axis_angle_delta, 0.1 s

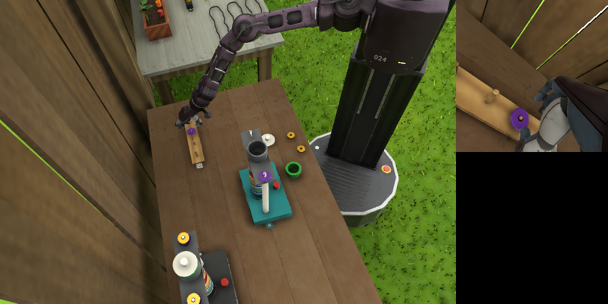R 382 -636 48, 0 0 -100, 55 -84 0, 30, tips 13 10 91, 13 68 91, 5 37 62, -8 34 55, -18 33 50. Base. Camera 1005 -42 1099, -45 -32 -83, -43 90 -10

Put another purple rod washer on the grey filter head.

position: 0.0 0.0 -1.0; gripper: 2.9; thumb: 0.0 0.0 0.0; middle: 0.0 0.0 0.0; ring: 0.0 0.0 0.0; little: 0.0 0.0 -0.1
base: 0.0 0.0 0.0
